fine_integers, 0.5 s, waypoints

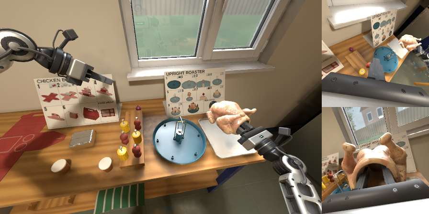R 494 -281 182, 87 50 4, 50 -87 -5, 35. L 470 238 360, 51 -55 -66, -62 -77 17, 0. Base. Head 6 41. Camera 125 9 556, 75 8 -66, 11 -99 0
49365,-28120,18247,-18799,-4486,-19316,3451,47028,23805,35971,24224,-7504,10007,0,0,0,0,1078,7177

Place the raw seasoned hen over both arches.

47755,-22682,25450,-15213,-6193,-17950,5786,46810,18739,38984,20837,-10533,10258,0,0,-6,-4,1077,7177
